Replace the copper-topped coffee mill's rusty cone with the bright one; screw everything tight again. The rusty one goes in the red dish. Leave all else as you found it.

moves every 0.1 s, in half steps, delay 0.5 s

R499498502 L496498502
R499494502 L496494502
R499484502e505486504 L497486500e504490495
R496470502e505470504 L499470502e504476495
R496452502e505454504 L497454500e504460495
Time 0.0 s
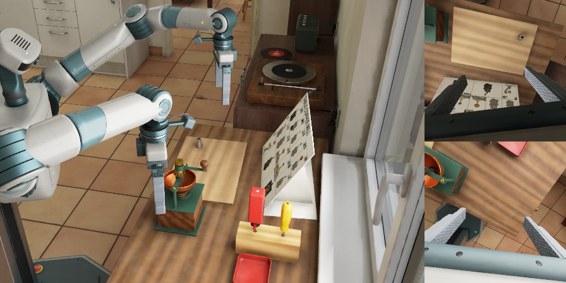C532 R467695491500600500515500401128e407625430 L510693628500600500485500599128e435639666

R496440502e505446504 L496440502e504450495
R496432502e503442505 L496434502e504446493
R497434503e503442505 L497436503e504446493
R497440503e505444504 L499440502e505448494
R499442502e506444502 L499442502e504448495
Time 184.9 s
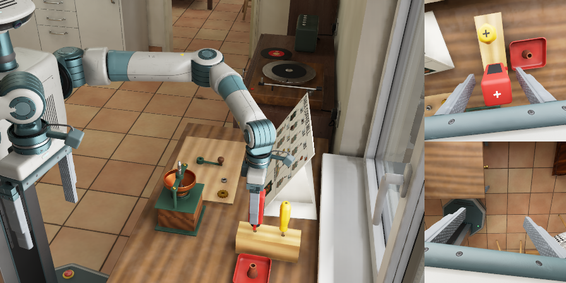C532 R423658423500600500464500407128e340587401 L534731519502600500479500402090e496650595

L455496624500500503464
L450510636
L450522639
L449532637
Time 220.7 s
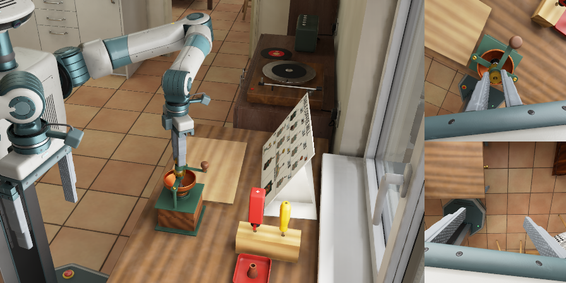C532 R423658423500600500464500407128e341587401 L476712552500600500544500410025e488636636

L499502504500642500500
L499502504500642500500e500508503
L499502504500642500500
L499502504500642500500
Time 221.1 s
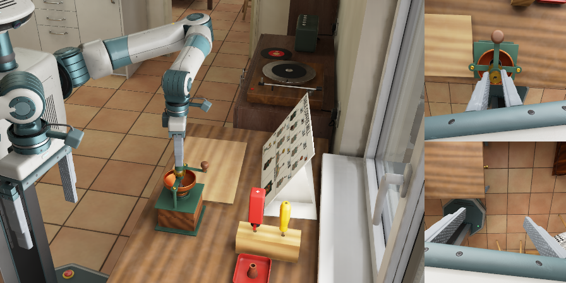C532 R423658423500600500464500407128e341587401 L476712552500600500490500400025e488637636

L499502504500642500500
L499502504500642500500e502510501
L502502504500644500500
L502502504500644500500
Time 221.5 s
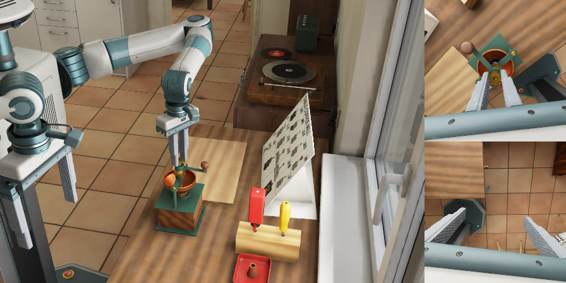C532 R423658423500600500464500407128e341587401 L476712552500600500423500436025e488638636

L502502504500642500500
L502502504500642500500e501510498
L502502504501642498500
L502502504501642498500
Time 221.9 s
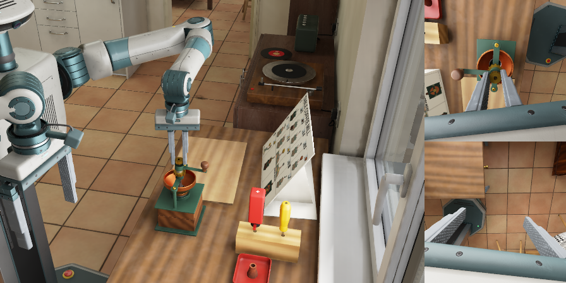C532 R423658423500600500464500407128e341587401 L476712552500600500400500509025e488640636

L502502504501642498500e503510497
L502502504500642500500
L503502503500642500500e501506498
L503502503500642500500
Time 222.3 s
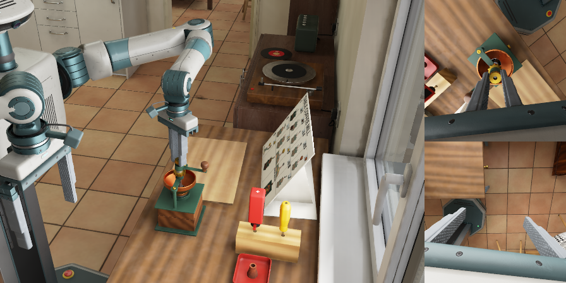C532 R423658423500600500464500407128e341587401 L476712552500600500437500577025e488641636

L503502503501642498500
L503502503498642499500e500510497
L502502501498642499500
L502502501498636499500
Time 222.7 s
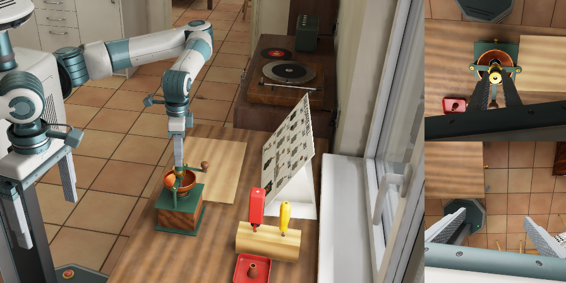C532 R423658423500600500464500407128e341587401 L476712552500600500510500600025e488642636

L502500501500600500500
hold
hold
hold
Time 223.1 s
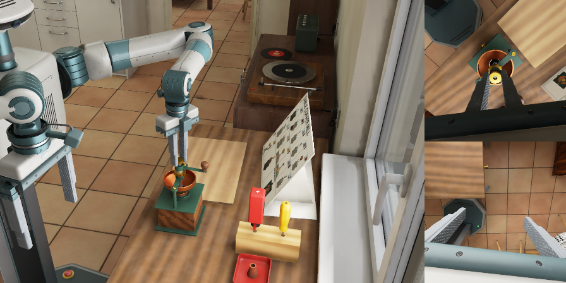C532 R423658423500600500464500407128e341587401 L476712552500600500577500563025e488644636

L502500501498502499500
hold
hold
hold
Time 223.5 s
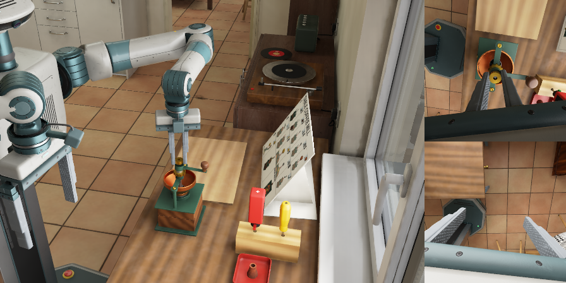C532 R423658423500600500464500407128e341587401 L476712552500600500600500508025e489645636

L502502501500500500511
hold
L499500502
hold
L496496502498476499500e498490499
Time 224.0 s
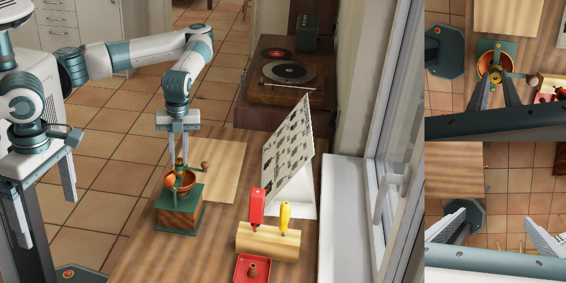C532 R423658423500600500464500407128e341587401 L476712552500600500600500505025e489645636

L497498500498432499500
L499498502500390500500
L499500502500364500500
L499498502500354500500e500490497
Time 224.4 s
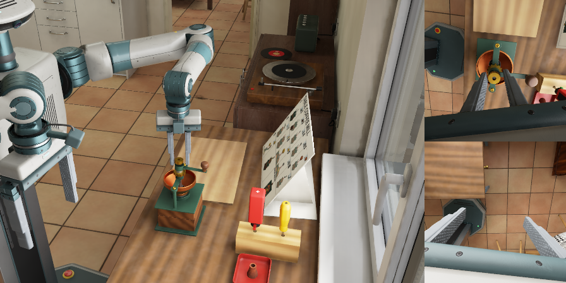C532 R423658423500600500464500407128e341587401 L476713552500600500600500505036e489645636

L499498502500352500500
L499498502500352500500
L499500502500352500500e500492497
L499500502500352500500
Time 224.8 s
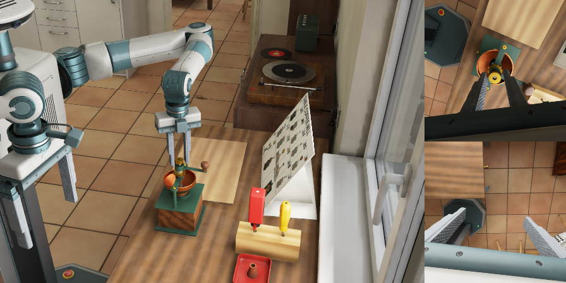C532 R423658423500600500464500407128e341587401 L476713552500600500591500542036e488644636

L499498502500350500500
L497498500498350499500e500494500
L497498500498350499500
L497498500498352499500e498486499
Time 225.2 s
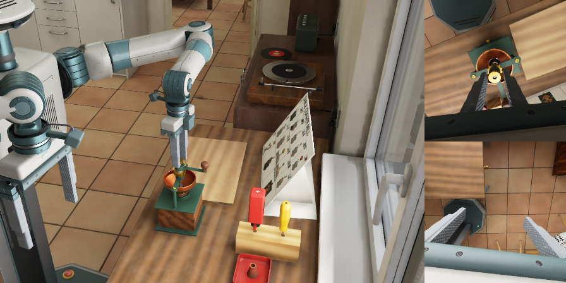C532 R423658423500600500464500407128e341587401 L476713552500600500531500595036e488643636

L499498502500352500500
L499498502500352500500
L499498502500352500500
L499498502498350499500e500494500
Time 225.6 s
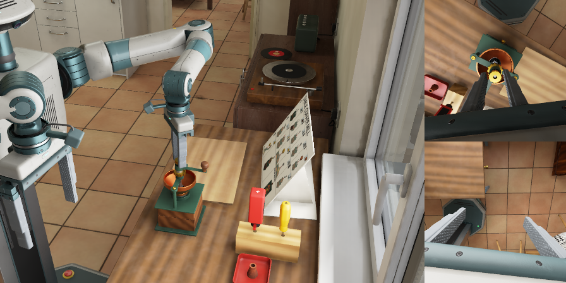C532 R423657423500600500464500407128e341587401 L476713552500600500451500587036e488642636

L497500503498350499500
L497498503498350499500e499490502
L497500503500352500500
L499498502500352500500e498486499
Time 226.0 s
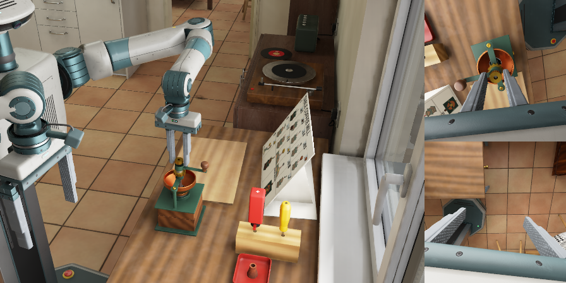C532 R423658423500600500464500407128e340587401 L476713552500600500403500523036e488640636

L500498500500352500500
L499498502498352499500
L499498502498352499500e498490499
L499500502500350500500
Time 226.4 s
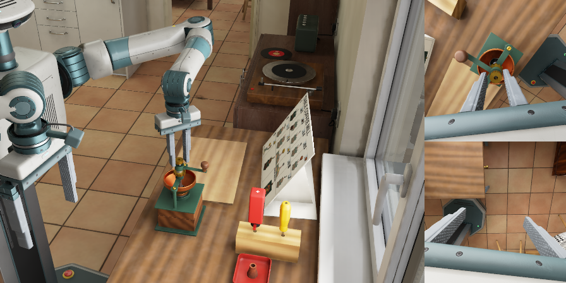C532 R423658423500600500464500407128e341587401 L476713552500600500418500443036e488639636

L499498502500350500500
L497498500500350500500e501492496
L497498500500352500500
L499498502500376500500e498486499
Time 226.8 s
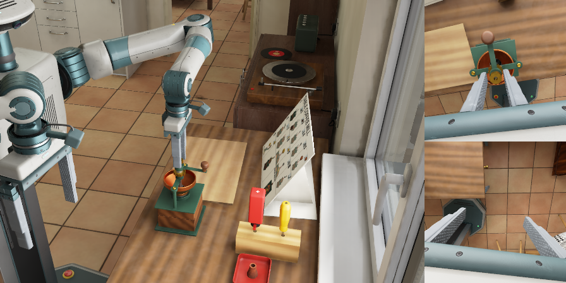C532 R423658423500600500464500407128e341587401 L476713552500600500486500401036e488637636

L499500502500420500500
hold
hold
hold
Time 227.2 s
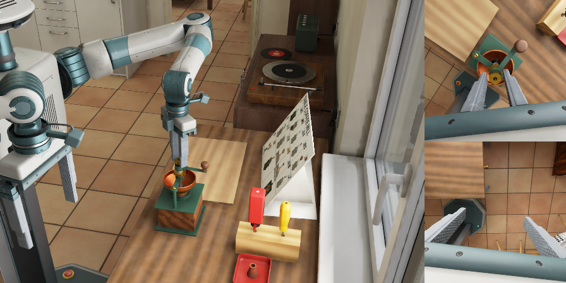C532 R423658423500600500464500407128e341587401 L476713552500600500564500423036e487636636

hold
L499498502500500500476
hold
hold
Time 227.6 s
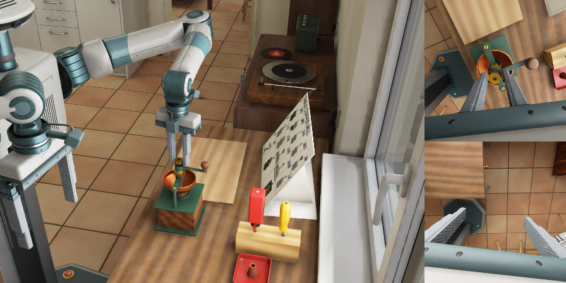C532 R423658423500600500464500407128e341587401 L476713552500600500591500459036e487634635

hold
L500498500498508499500
L500498500498546499500
L500498500498592499500
L499498502500626500500e503512500
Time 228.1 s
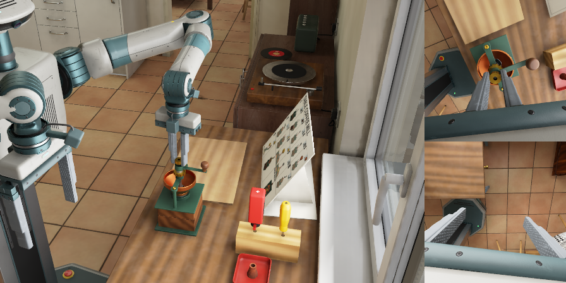C532 R423658423500600500464500407128e341587401 L476713552500600500591500459024e487634635

L499498502500642500500
L499498502500648500500e502508501
L499498502500648500500
L499498502500650500500
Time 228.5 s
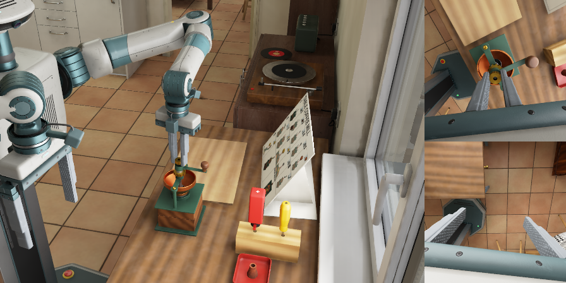C532 R423658423500600500464500407128e341587401 L476713552500600500586500449024e487634635

L499498502500648500500e502508501
L499498502500650500500
L497498503500648500500
L499498504500650500500e500508503
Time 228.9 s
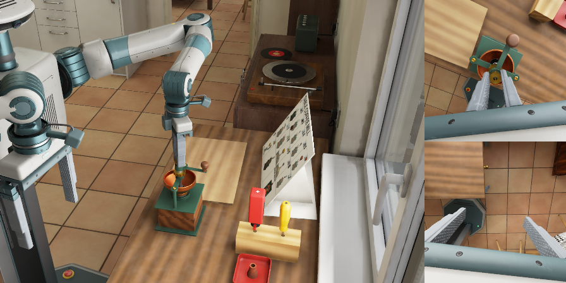C532 R423658423500600500464500407128e341587401 L476713552500600500525500403024e488636635

L499498504500648500500
L499498504500650500500
L499498504500648500500
L499498504500648500500e501508498
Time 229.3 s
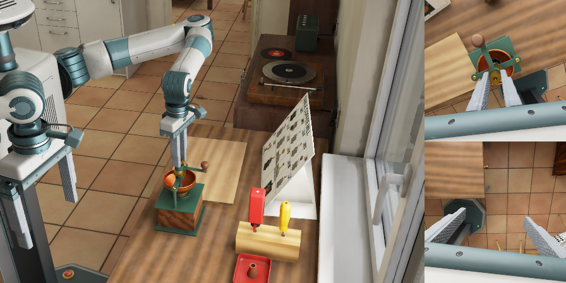C532 R423658423500600500464500407128e340587401 L476713552500600500446500416024e488637635

L500498503500648500500
L500498503501650498500
L500498503501650498500e501506498
L500498503501650498500
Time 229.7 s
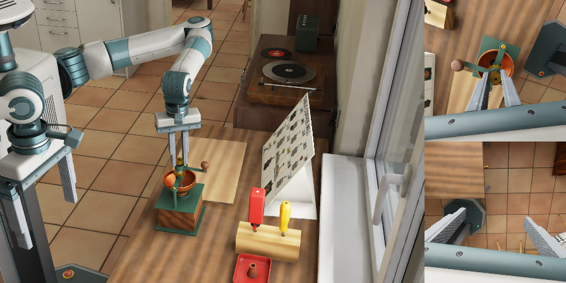C532 R423658423500600500464500407128e340587401 L476713552500600500401500483024e488639636

L500498503500648500500
L500498503500648500500e501508498
L500498503500648500500
L500498503501650498500
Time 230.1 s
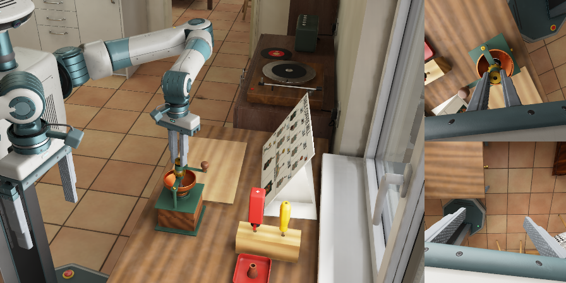C532 R423658423500600500464500407128e341587401 L476713552500600500421500562023e488641636

L500498503501650498500e503508497
L500498503501650498500
L500498503501648498500e501502498
L500498503501648498500
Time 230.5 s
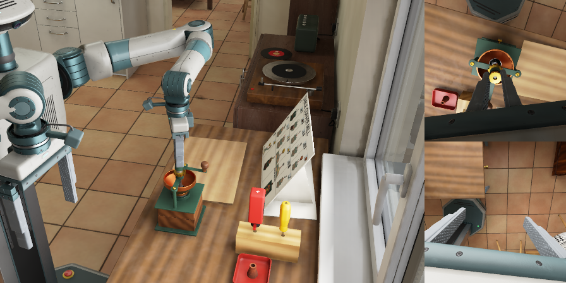C532 R423658423500600500464500407128e341587401 L476713552500600500492500600023e488642636

L500498503501642498500
L500498503501604498500
hold
hold
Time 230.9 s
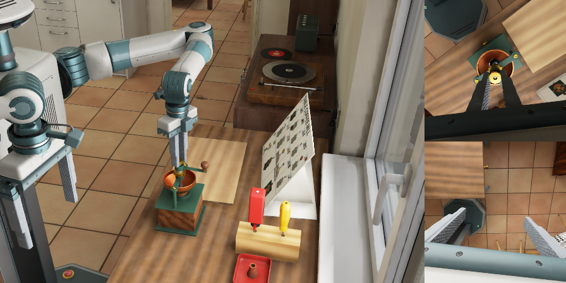C532 R423658423500600500464500407128e341587401 L476713552500600500569500573023e488644636

hold
hold
hold
L500498503500500500513
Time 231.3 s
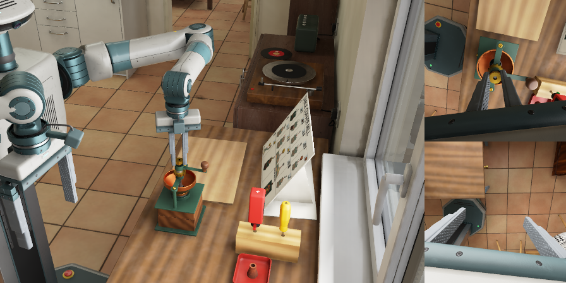C532 R423658423500600500464500407128e340587401 L476713552500600500599500510023e489645636

hold
hold
hold
L497498500498474499500
L497498500498430499500e500494497
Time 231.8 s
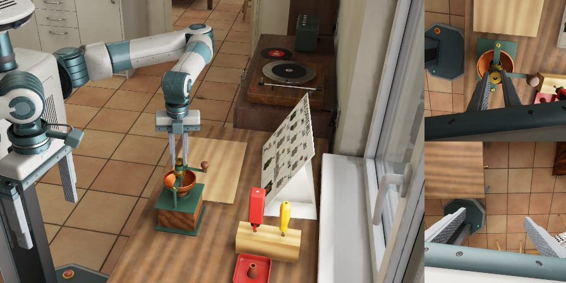C532 R423658423500600500464500407128e341587401 L476713552500600500600500505023e489645636

L499498502500388500500
L499498502500364500500e500488497
L499500502500356500500
L499498502500352500500
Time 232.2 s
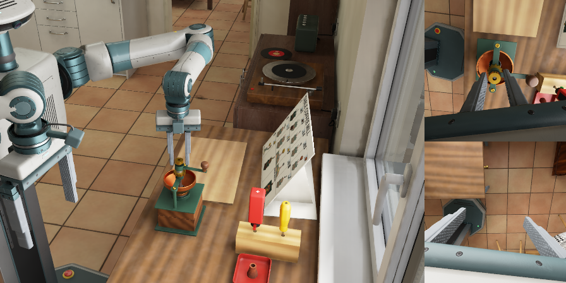C532 R423658423500600500464500407128e341587401 L476713552500600500600500505036e489645636

L499498502500352500500e500490497
L499498502500350500500
L499498502500352500500
L499498502498350499500e498490499
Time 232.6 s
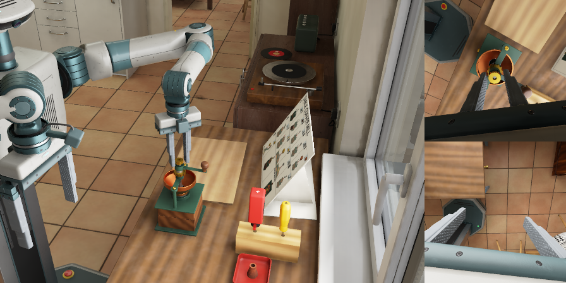C532 R423658423500600500464500407128e341587401 L476713552500600500586500551036e488644636

L499498502498352499500
L497498500498350499500
L497498500500352500500e501494498
L497500500499352502500
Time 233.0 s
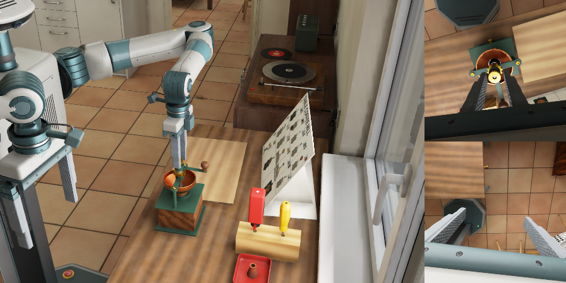C532 R423657423500600500464500407128e341587401 L476713552500600500521500598036e488643636

L499500502500352500500e500488500
L497500503500350500500
L497498503500350500500
L499498502498350499500
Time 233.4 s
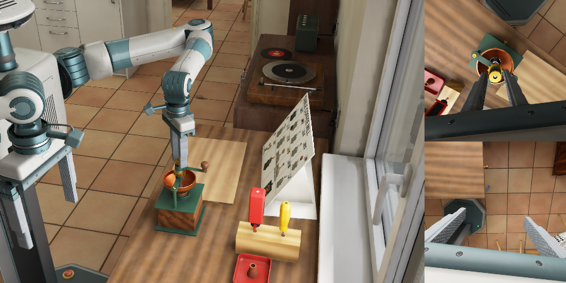C532 R423658423500600500464500407128e341587401 L476713552501600500442500581036e488641636

L499498502498352499500e498490499
L499498502498352499500
L499498502500352500500
L497498500500352500500e500490497
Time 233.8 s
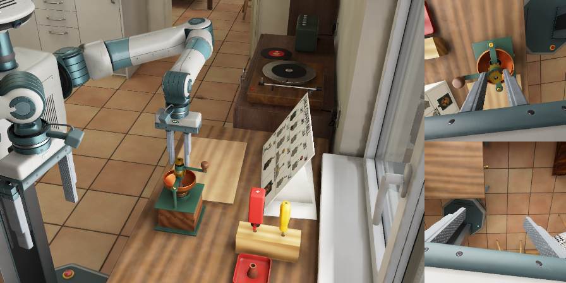C532 R423658423500600500464500407128e341587401 L476713552500600500401500512036e488640636

L499498502500352500500
L499498502500352500500
L499498502500350500500e500492497
L499498502500350500500
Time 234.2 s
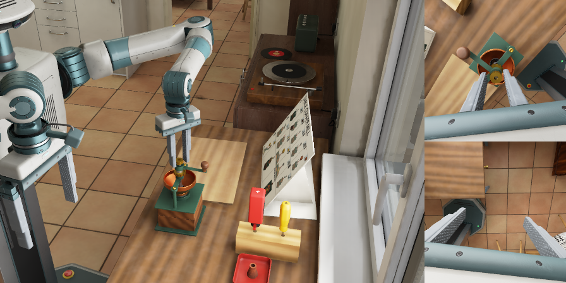C532 R423658423500600500464500407128e341587401 L476713552500600500424500435036e488638636

L499498502500350500500e498484496
L499500502500352500500
L499498502500376500500
L499498502500420500500
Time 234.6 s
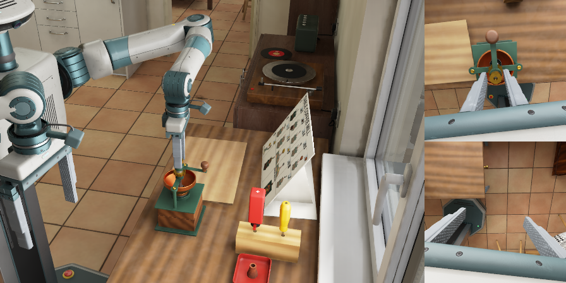C532 R423658423500600500464500407128e341587401 L476713552500600500496500400036e488637636

hold
hold
hold
hold
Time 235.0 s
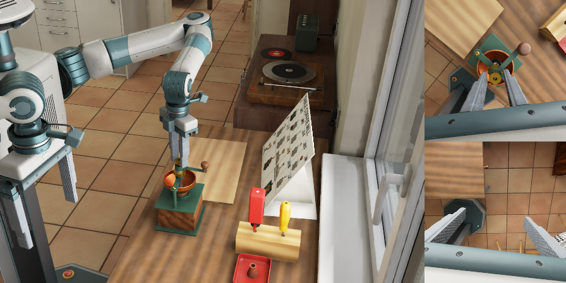C532 R423658423500600500464500407128e341587401 L476713552500600500572500430036e487635636

L497498500500500500476
hold
hold
hold
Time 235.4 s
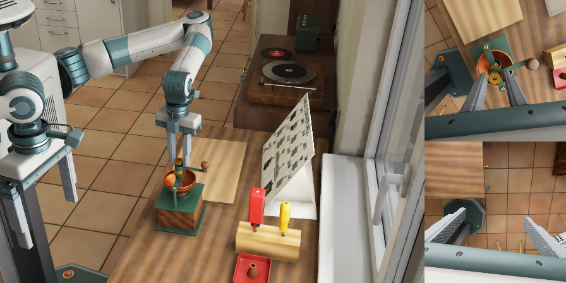C532 R423658423500600500464500407128e341587401 L476713552500600500591500459036e487635636

hold
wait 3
L500500503500508497500
L500500503500546497500
L500500503498590499500
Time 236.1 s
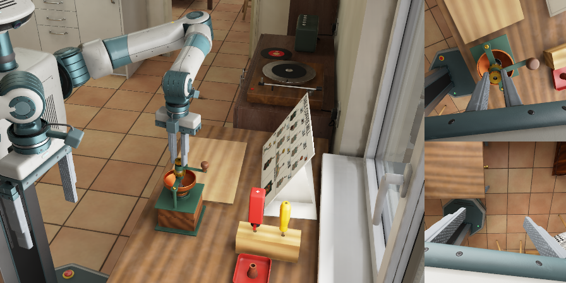C532 R423658423500600500464500407128e341587401 L476713552500600500591500459024e487635635

L500500503500626500500e502506501
L500500503500642500500
L499500502500648500500
L499500502500650500500
L499500502500650500500e503510500
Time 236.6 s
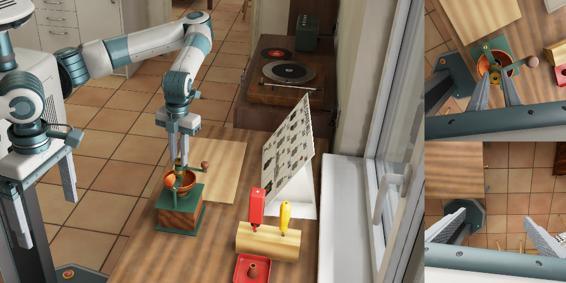C532 R423658423500600500464500407128e341587401 L476713552500600500586500449024e487635635

L500500503500648500500
L500500503500648500500
L500500503500648500500e502508501
L500500503500650500500
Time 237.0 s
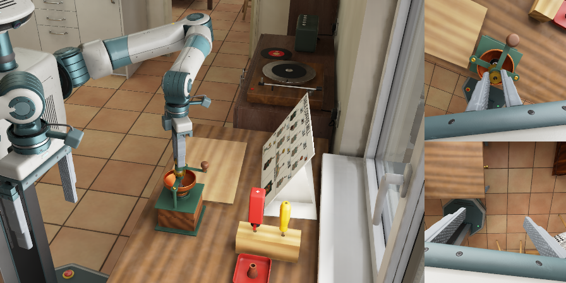C532 R423658423500600500464500407128e341587401 L476713552500600500525500403024e488636635

L500500503500650500500
L500500503500650500500e502510501
L500500503500648500500
L500500503500648500500
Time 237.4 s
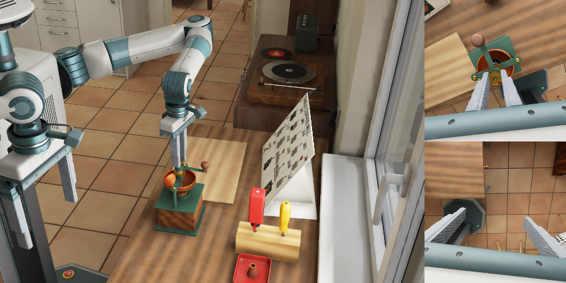C532 R423658423500600500464500407128e341587401 L476713552500600500446500416024e488638635

L500500503500648500500e500506503
L500500503500650500500
L502500504500650500500
L502500504500648500500
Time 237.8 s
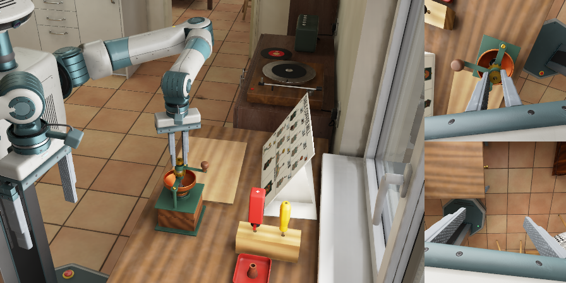C532 R423658423500600500464500407128e341587401 L476713552500600500401500484024e488639635

L502500504502648501500e501506498
L502500504501648498500
L502500504501650498500
L502500504501650498500
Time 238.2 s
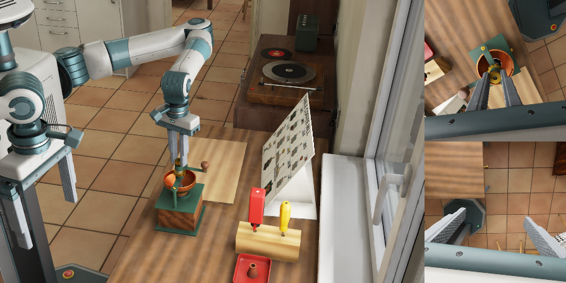C532 R423658423500600500464500407128e341587401 L476713552501600500421501562024e488640636

L500500503501648498500e503506497
L502500501501648498500
L502500501501648498500
L502500501501650498500e503506500
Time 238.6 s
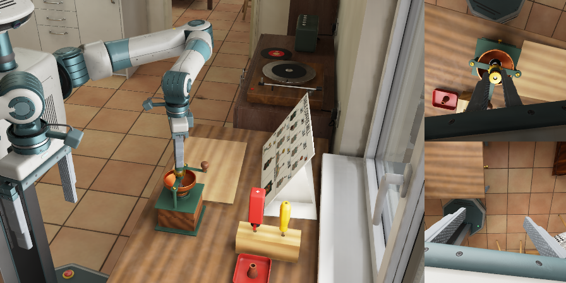C532 R423658423500600500464500407128e341587401 L476713552500600500492500600024e488642636

L502500501501642498500
L502500501501604498500
hold
hold
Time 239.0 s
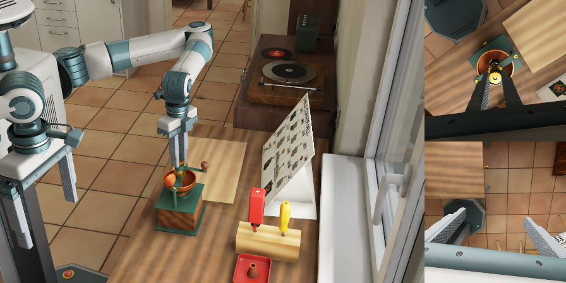C532 R423657423500600500464500407128e341587401 L476713552500600500568500573024e488643636

hold
hold
hold
L502500501498500499511
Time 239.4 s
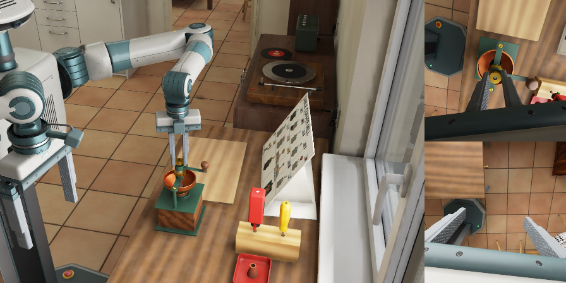C532 R423658423500600500464500407128e341587401 L476713552500600500599500510024e489645636

hold
hold
hold
L496496502500474500500
L496496502500430500500
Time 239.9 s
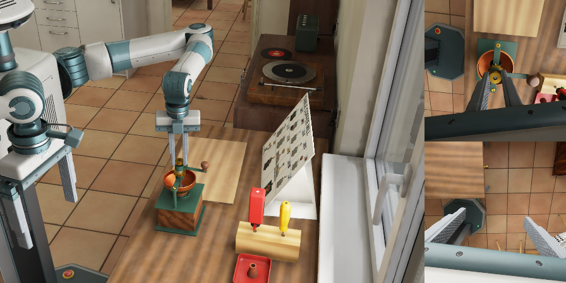C532 R423658423500600500464500407128e341587401 L476713552500600500600500505024e489645636

L499498502500388500500e500492497
L499500502500364500500
L499500502500356500500
L497498500500352500500e501494496
